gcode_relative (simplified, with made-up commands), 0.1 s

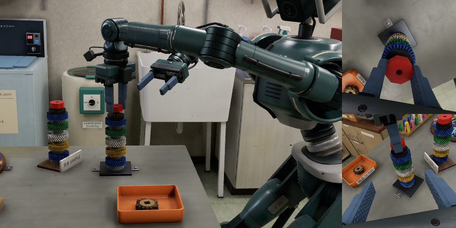R 467 -52 218, 63 65 -42, 72 -70 0, 77. L 575 54 190, -1 -2 -100, -70 -71 2, 36. Base. Camera 591 1238 520, -14 -95 -28, -99 13 4

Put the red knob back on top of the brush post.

T2 G91 G1 X0.1 Y0.1 Z0.5 A0.0 B-0.3 C-12.2 S0.8
